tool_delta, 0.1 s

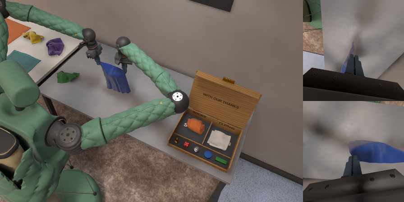R -130 1169 1204, -1 100 0, -99 0 15, 2. L -308 1178 1273, 19 98 -9, 42 0 91, 2. Base. Camera 2258, 3 78 63, 100 -4 0

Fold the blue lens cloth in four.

R492496502500500480498 L499509501500498499499 B500500500
